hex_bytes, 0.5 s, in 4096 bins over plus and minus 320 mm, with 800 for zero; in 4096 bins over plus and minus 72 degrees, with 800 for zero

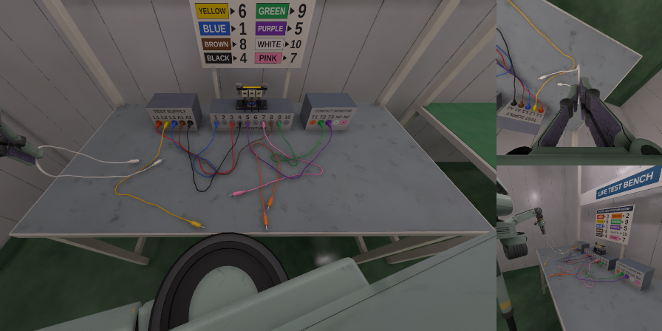R -475 266 244, -9 98 19, -91 0 -41, 3. Base. Head -18 52. Camera 523, 0 79 62, 100 0 0

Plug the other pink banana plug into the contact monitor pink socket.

7597DB62E7BB758705FF9800800800800800
